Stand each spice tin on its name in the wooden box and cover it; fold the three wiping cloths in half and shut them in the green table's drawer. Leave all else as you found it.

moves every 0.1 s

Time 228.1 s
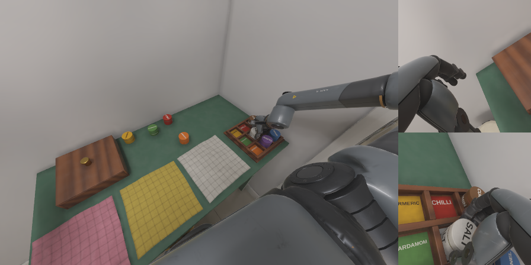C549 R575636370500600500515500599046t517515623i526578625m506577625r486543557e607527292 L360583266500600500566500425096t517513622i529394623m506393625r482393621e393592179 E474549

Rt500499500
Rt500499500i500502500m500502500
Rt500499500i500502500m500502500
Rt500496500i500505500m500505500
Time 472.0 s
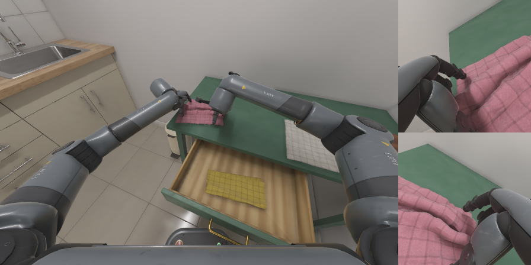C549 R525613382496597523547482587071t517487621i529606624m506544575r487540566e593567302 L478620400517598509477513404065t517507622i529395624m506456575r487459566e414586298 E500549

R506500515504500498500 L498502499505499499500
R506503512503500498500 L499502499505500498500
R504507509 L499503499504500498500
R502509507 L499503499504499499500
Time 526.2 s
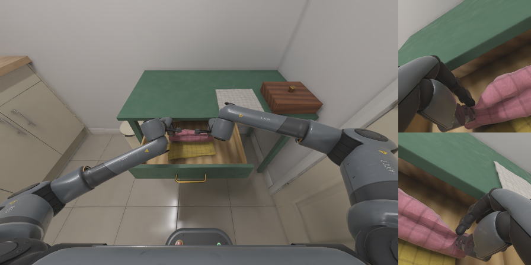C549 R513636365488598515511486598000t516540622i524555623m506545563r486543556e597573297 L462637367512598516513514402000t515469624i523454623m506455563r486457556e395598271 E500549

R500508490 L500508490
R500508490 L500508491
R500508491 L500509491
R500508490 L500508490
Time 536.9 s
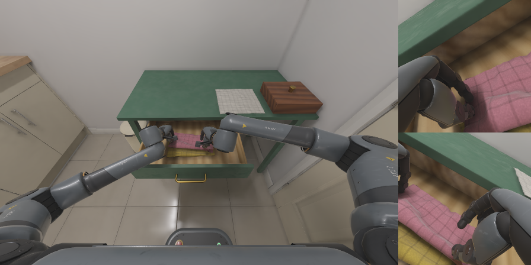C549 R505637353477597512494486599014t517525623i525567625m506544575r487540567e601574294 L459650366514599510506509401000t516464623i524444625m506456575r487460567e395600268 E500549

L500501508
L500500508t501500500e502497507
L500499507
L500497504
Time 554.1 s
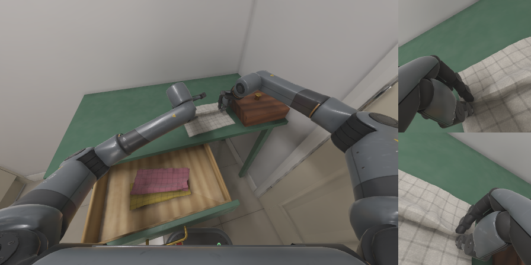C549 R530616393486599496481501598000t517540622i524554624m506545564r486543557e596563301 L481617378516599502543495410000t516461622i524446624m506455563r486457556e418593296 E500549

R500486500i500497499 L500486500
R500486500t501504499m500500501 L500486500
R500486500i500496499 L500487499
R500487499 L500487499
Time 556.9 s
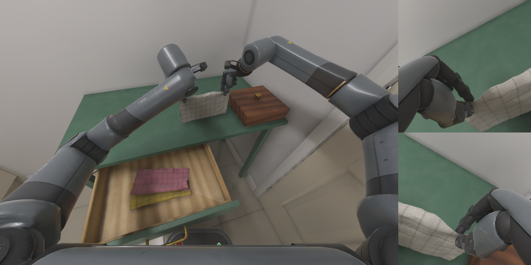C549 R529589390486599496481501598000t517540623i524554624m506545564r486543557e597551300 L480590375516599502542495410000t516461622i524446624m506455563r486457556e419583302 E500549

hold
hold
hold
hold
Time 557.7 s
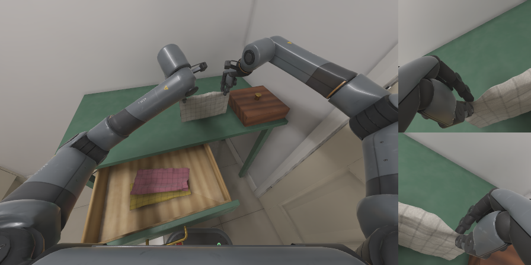C549 R529589390486599496481501598000t517540623i524554624m506545564r486543557e597551300 L480590375516599502542495410000t516461622i524446624m506455563r486457556e419583302 E500549

hold
hold
hold
hold
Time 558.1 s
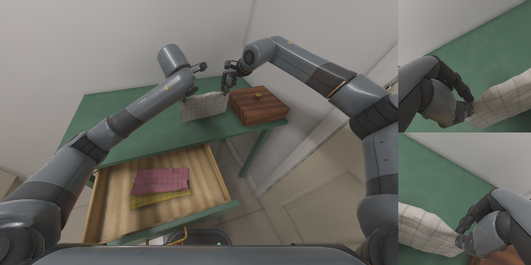C549 R529589390486599496481501598000t517540623i524554624m506545564r486543557e597551300 L480590375516599502542495410000t516461622i524446624m506455563r486457556e419583302 E500549

hold
hold
hold
B499500501
B491500508
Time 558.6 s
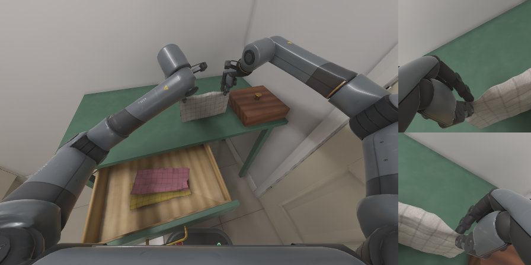C549 R529589390486599496481501598000t517540623i524554624m506545564r486543557e597551300 L480590375516599502542495410000t516461622i524446624m506455563r486457556e419583302 E500549

B477500520
R498497497 B463499534
L497496494 B452498544
B445497549
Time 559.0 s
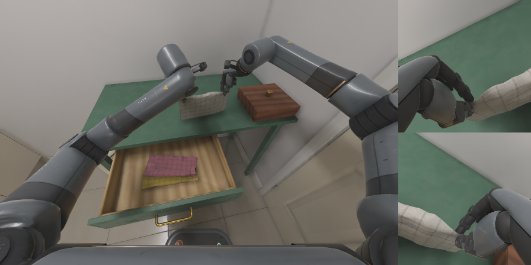C549 R529589390486599496481501598000t517540623i524554624m506545564r486543557e599551301 L480590375516599502542495410000t516461622i524446624m506455563r486457556e421583306 E500549

Lt502488496 B442497550
R501501501 B443497548
B450498542
B459498533
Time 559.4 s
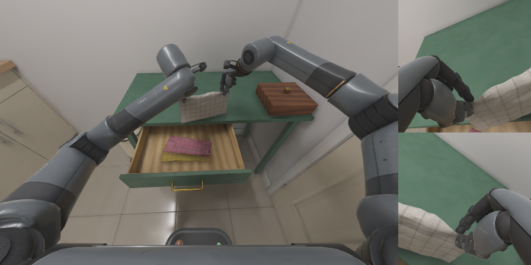C549 R529588391486599496481501598000t517540623i524554624m506545564r486543557e598551302 L480590375516599503542495410000t516460622i524446624m506455563r486457556e420583306 E500549

R501501501 Lt502488496 B471499523
R502502502 B486499510
R504503503 L503502503
hold
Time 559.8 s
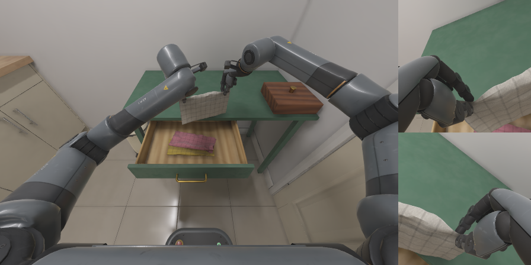C549 R529589390486599496481501598000t517540623i524554624m506545564r486543557e597551301 L480590375516599502542495410000t516460623i524446624m506455563r486457556e419583302 E500549

hold
hold
L498498497500500500500
hold
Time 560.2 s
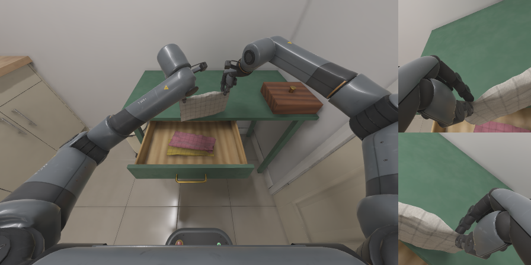C549 R529588390486599496481501598000t517540623i524554624m506545564r486543557e598551301 L480590375516599502542495410000t516460623i524446624m506455563r486457556e420583303 E500549

R500501501 L500501501
hold
hold
B500500500
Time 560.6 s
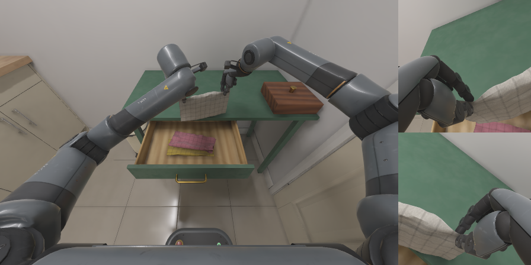C549 R529589390486599496481501598000t517540623i524554624m506545564r486543557e597551301 L480590375516599502542495410000t516460623i524446624m506455563r486457556e419583302 E500549

hold
hold
hold
hold
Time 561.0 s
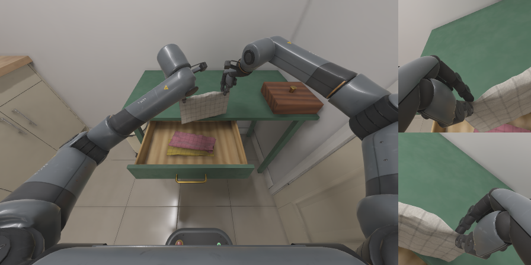C549 R529589390486599496481501598000t517540623i524554624m506545564r486543557e597551300 L480590375516599502542495410000t516460623i524446624m506455563r486457556e419583302 E500549

hold
hold
hold
hold
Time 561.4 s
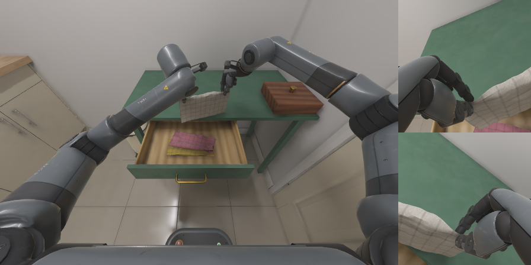C549 R529589390486599496481501598000t517540623i524554624m506545564r486543557e597551301 L480590375516599502542495410000t516460623i524446624m506455563r486457556e419583302 E500549

hold
hold
hold
hold
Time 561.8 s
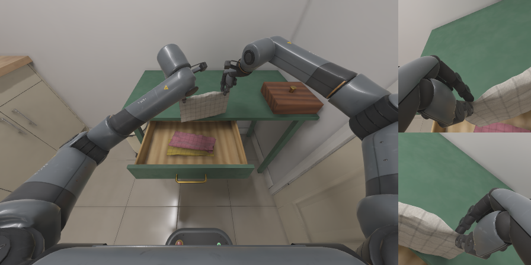C549 R529589390486599496481501598000t517540623i524554624m506545564r486543557e597551301 L480590375516599502542495410000t516460623i524446624m506455563r486457556e419583302 E500549

hold
hold
hold
hold
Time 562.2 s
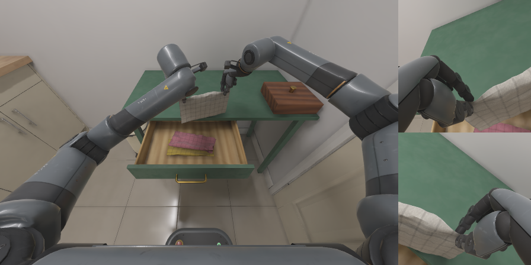C549 R529589390486599496481501598000t517540623i524554624m506545564r486543557e597551301 L480590375516599502542495410000t516460623i524446624m506455563r486457556e419583302 E500549

hold
hold
hold
hold
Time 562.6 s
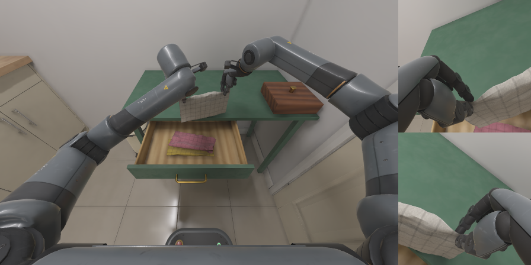C549 R529589390486599496481501598000t517540623i524554624m506545564r486543557e597551301 L480590375516599502542495410000t516460623i524446624m506455563r486457556e419583302 E500549

hold
hold
hold
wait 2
R498500497500501500500 L498500500500501500500
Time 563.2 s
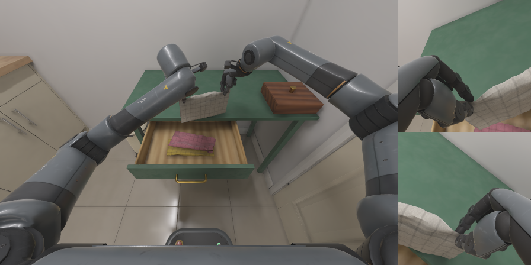C549 R529589390486599496481501598000t517540623i524554624m506545564r486543557e597551301 L480590375516599502542495410000t516460623i524446624m506455563r486457556e419583302 E500549

R497500495500503500500 L496500500501503501500
R495500492501505500500 L493500499502504501500
R493500489501506500500 L491500499502506501500
R490500486501507499500 L489500499502507501500
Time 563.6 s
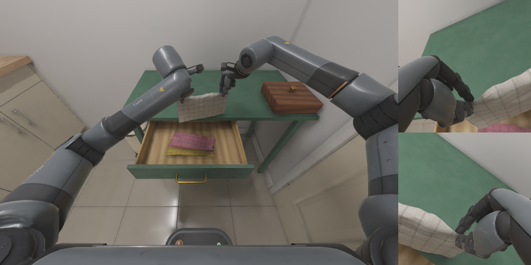C549 R527589387486599498487500599000t517540623i524554624m506545564r486543557e599550300 L477590375514599503537498407000t516460623i524446624m506455563r486457556e416583300 E500549

R488501484501508499500 L487501499502508501500
R487502483501508500500 L485503497502508501500
R486503482501508500500 L483504496502508501500
R486505482501508500500 L483505495502509501500
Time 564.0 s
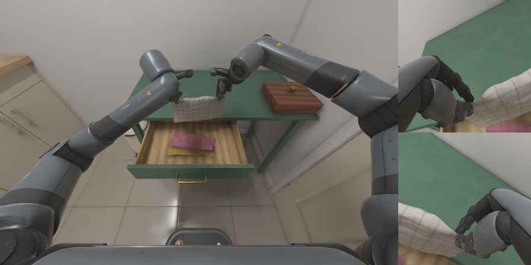C549 R522590380486599502500498600000t517540623i524554624m506545564r486543557e599548299 L471591374513599505525501403000t516460623i524446624m506455563r486457556e409585295 E500549

R487506484502507500500 L485507495502508500500
R488510487502505500500 L487511496502506500500
R490514489501504499500 L489515497502504500500
R492518492501503499500 L491518498502502500500
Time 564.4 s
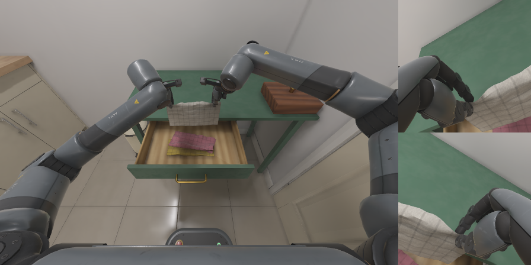C549 R516594374487599505509496600000t517540623i524554624m506545564r486543557e598548300 L465596372513599507515505401000t516460623i524446624m506455563r486457556e402588289 E500549

R493520494502502500500 L493521498501502500500
R495522495 L495522499501502500500
R496523497501501500500 L497522499502501500500
R497523498 L498522499
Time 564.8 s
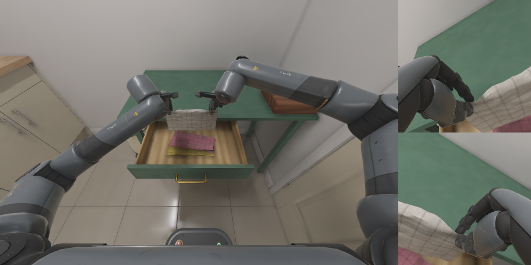C549 R514604372487599508511493599000t517540623i524554624m506545564r486543557e596552301 L462605372513599509513507401000t516460623i524446624m506455563r486457556e399592283 E500549

R498523498501500500500 L499522499501500500500
R500521498502500500500 L500521499e497505493
R500517499 L500517499501500500500
R500513499 L500513500
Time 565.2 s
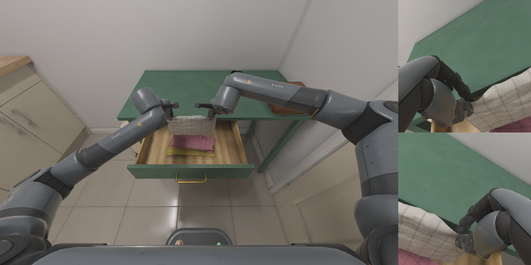C549 R513613371487599510511492599000t517540623i524554624m506545564r486543557e596555301 L462614371513599510513508401000t516460623i524446624m506455563r486457556e398594280 E500549

R500509500 L500509500
R500505500
L500501500
hold
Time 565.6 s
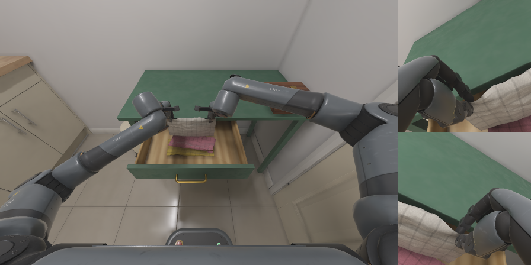C549 R513615371487599510511491599000t517540623i524554624m506545564r486543557e596556301 L462617371513599510513508401000t516460623i524446624m506455563r486457556e398595279 E500549

hold
hold
hold
R501499500
hold
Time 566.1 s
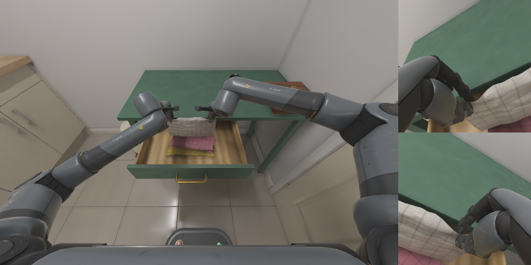C549 R514615371487599510511492599000t517540623i524554624m506545564r486543557e596556301 L462617371513599510513508401000t516460623i524446624m506455563r486457556e398595279 E500549

hold
hold
hold
hold
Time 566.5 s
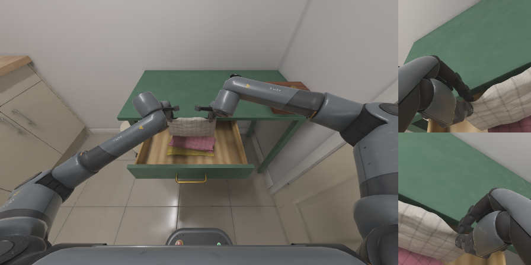C549 R514615371487599510511492599000t517540623i524554624m506545564r486543557e596556301 L462617371513599510513508401000t516460623i524446624m506455563r486457556e398595279 E500549

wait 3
R500500500 L500501500
R500502500499500500500 L500502500499500500500
R500503501498500500500 L500503500498500500500
R500504500498500500500 L500504500498500500500
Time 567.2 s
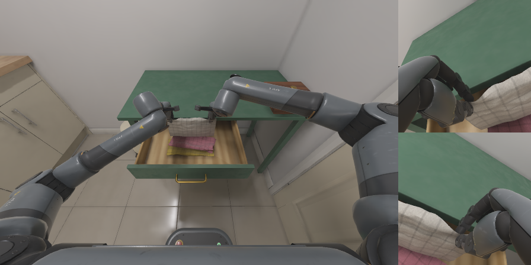C549 R513616372487599508511493599000t517540623i524554624m506545564r486543557e596557302 L462618371513599508513507401000t516460623i524446624m506455563r486457556e399595279 E500549

R500506498497500500500 L500506499497500500500
R500507497497500500500 L500507497497500500500
R500508496498500500500 L500507496498500500500
R500508496498500501500 L500508496498500500500
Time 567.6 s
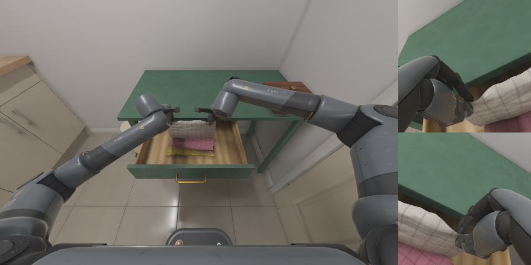C549 R513620370487599504511497599000t517540623i524554624m506545564r486543557e595558302 L462621370513599505513503401000t516460623i524446624m506455563r486457556e399596279 E500549

R500508496 L500509496
R501508497 L500509497
R501509497 L500508497
R500509497 L500508497
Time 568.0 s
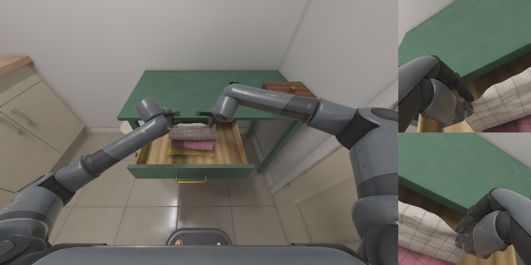C549 R514623369486599504511498599000t517540623i524554624m506545564r486543557e596559301 L462625368513599504513502401000t516460623i524446624m506455563r486457556e399597277 E500549

R500508496 L500509496
R500508495 L499508495
R500507494501500499500 L500507494
R499506493 L500507493501500500500
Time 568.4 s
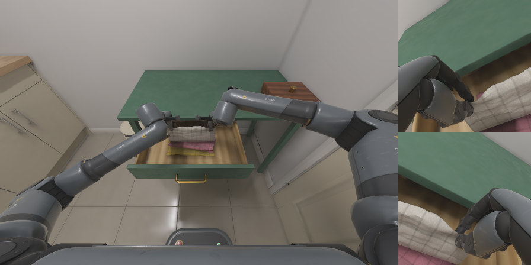C549 R514627366487599504511497599000t517540623i524554624m506545564r486543557e596561301 L462628366513599504513502401000t516460623i524446624m506455563r486457556e398598275 E500549

R500506493 L500507493
R500507493 L500506493
R500507493501500500500 L500506493501500500500
R500507493 L500507493
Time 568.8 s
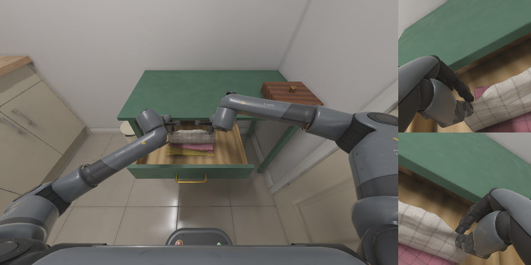C549 R513630363487599505511496599000t517540623i524554624m506545564r486543557e597562300 L462631363513599506513504401000t516460623i524446624m506455563r486457556e397600272 E500549

R500507493 L500507494
R500507493501500500500 L500507493
R501506493 L500506493501500500500
R501506493 L500506493
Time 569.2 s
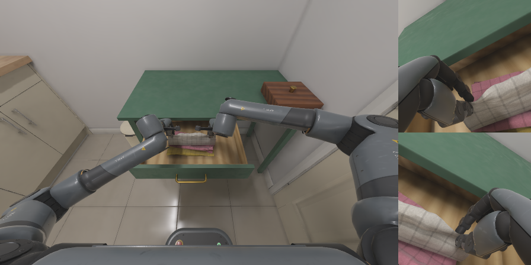C549 R514633360487599506511495599000t517540623i524554624m506545564r486543557e597563300 L462634360513599506513505401000t516460623i524446624m506455563r486457556e397601269 E500549

R500507493501500500500 L500507493501500500500
R500507493 L500507493
R500506493 L500506493501500500500
R500506492501500500500 L500506493
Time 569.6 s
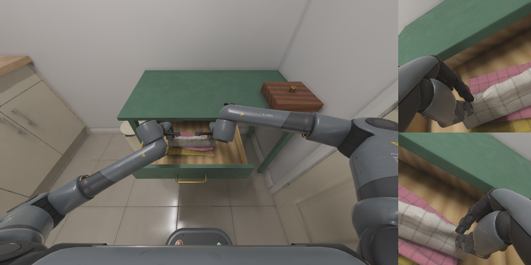C549 R514636357487599507511494599000t517540623i524554624m506545564r486543557e598564299 L462637357513599508513506401000t516460623i524446624m506455563r486457556e396603266 E500549

R500506492 L500506493501500500500
R500506493501500500500 L500507493501500500500
R500507493 L500506493501500500500
R500507492501500499500 L500506493501500500500e497499493
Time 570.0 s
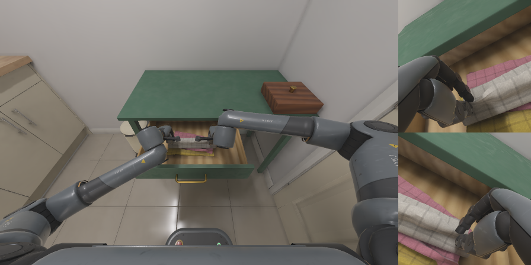C549 R514639354487599509511493599000t517540623i524554624m506545564r486543557e599566298 L462640354513599509513507401000t516460623i524446624m506455563r486457556e395604262 E500549

R500506492 L500506492501500500500e497499493
R500506493501500500500 L500506492e497501493
R500506493 L500506492
R500505492 L500506493
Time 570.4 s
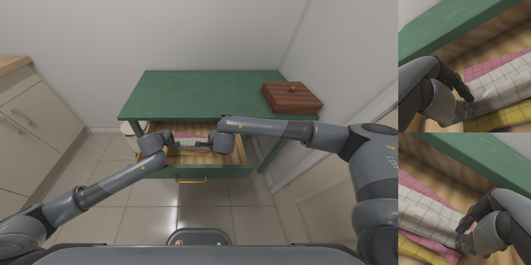C549 R514641351487599510511491599000t517540623i524554624m506545564r486543557e599568298 L462643351513599510513508401000t516460623i524446624m506455563r486457556e394604259 E500549

R500505492 L500505493
R500504494 L500504494
R500503496 L500503495
R500502497 L500502497
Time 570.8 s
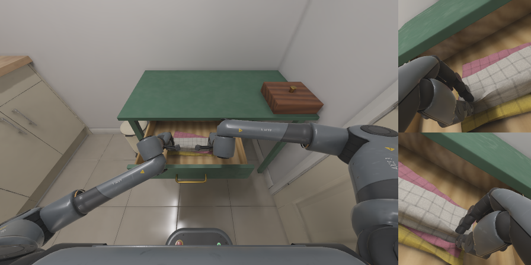C549 R514643349487599510511491599000t517540623i524554624m506545564r486543557e599569297 L462645348513599510513508401000t516460623i524446624m506455563r486457556e394605257 E500549

R500501498
L500500499501500500500
hold
L500500500
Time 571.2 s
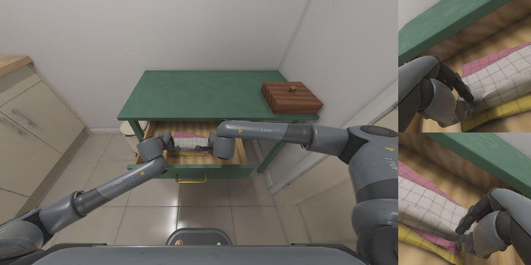C549 R514643348487599510511491599000t517540623i524554624m506545564r486543557e599569297 L462645348513599511513509401000t516460623i524446624m506455563r486457556e394605256 E500549

Rr500499501
Rt501501499i500498499m500499502r500499503 Lt502493497i499507497m500501502r500501503
Rt500495500i500505500m500500506r500499505 Lt501503500i500498500m500500506r500503506
Rt500490501i501509501m500500506r500499505 Lt501510501i501491501m500502509r500501507
Rt500490501i501509501m500500506r500499506 Lt501511501i501490501m500501508r500500507
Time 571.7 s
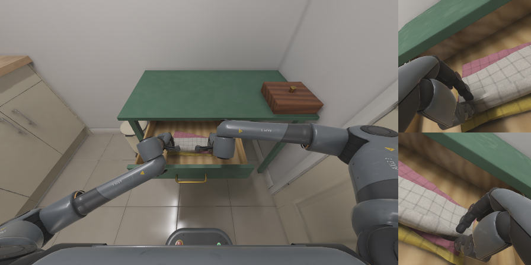C549 R514643348487599510511491599002t517534623i525560624m506545570r487542562e599569297 L462645348513599511513509401000t517465623i525442624m506457571r487459562e394605257 E500549

Rm500500505r500499505 Li501492501m500500506r500500505
Rt500497500m500499504r500499504 Lt500503501
Lr500501502
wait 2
Li500501500
Lt500500499
hold
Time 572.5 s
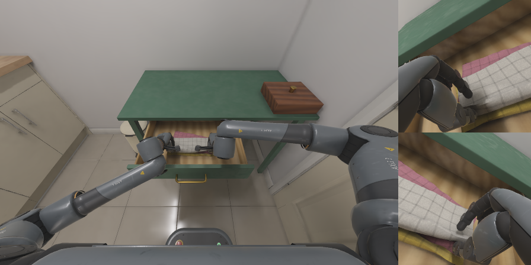C549 R514643348487599510511491599008t517529624i525563625m506544575r487540567e599569297 L462645348513599511513509401007t517470624i525437625m506456575r487460567e394605257 E500549

hold
hold
L500500499499500500500
R500499499499500500500
R500499498 L501499499499500500500
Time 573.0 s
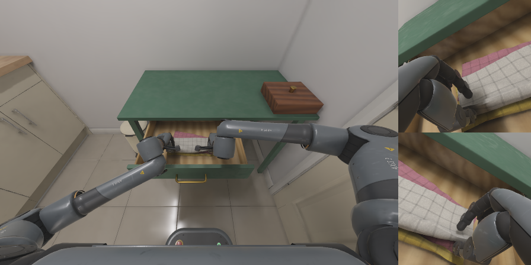C549 R514643348487599509511492599008t517529624i525563625m506544575r487540567e599569297 L462645348513599510513508401007t517471623i525437625m506456575r487460567e394605257 E500549

R500499498498500500500 L501499498498500500500
R499499497497500501500 L501499497497500500500
R499498498497500501500 L501499497497500500500
R499498497497500500500 L501499497497500500500
